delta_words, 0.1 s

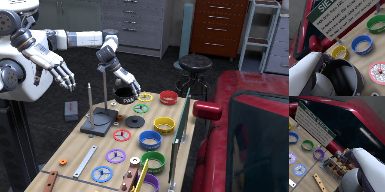R -274 448 784, 0 100 0, 99 0 -14, 96, tips 15 -12 123, 21 106 124, 4 106 125, -13 107 122, -28 104 102. L -72 741 1199, 1 100 0, -95 1 30, 96, tips 15 16 121, 22 -105 124, 4 -101 125, -13 -95 121, -28 -96 107. Base. Camera 917, 1 53 85, 100 -3 0

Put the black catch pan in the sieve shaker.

R right 0 L left 50 down 4 near 15 cw 2 tipleft 1 close 7t498487502i499515503m501508501r500502500l499500500
